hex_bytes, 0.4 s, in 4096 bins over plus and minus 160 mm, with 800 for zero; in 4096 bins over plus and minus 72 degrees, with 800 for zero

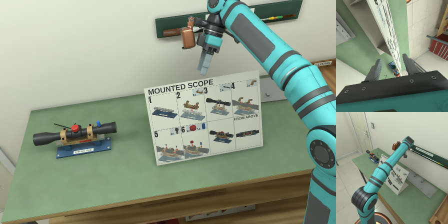R 78 610 793, -33 85 -41, 8 -41 -91, 57. Base. Camera 1757, -5 72 70, 100 7 0

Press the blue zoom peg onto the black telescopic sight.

75E8FB5D892688E83079B800800800
